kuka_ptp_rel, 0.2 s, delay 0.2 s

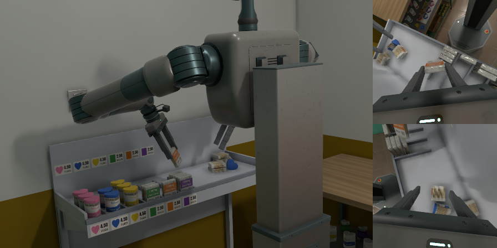R joints 91 60 -123 108 -90 33 -20, 574 -287 137, 21 42 -88, 89 -45 0, 96. L joints 70 29 -86 102 -93 68 -76, 540 8 164, -14 -40 -91, -60 76 -24, 65. Torso joints 921. Base. Camera -991 999 630, 80 -56 -19, -58 -81 -5

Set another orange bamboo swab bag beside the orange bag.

R: PTP_REL {A1 -0.62, A2 0.08, A3 0.07, A4 -2.46, A5 0.48, A6 1.78, A7 -1.49}
L: PTP_REL {A1 2.43, A2 -0.16, A3 -3.66, A4 4.96, A5 -3.65, A6 4.86, A7 -4.21}
L: GRIP(63.5)
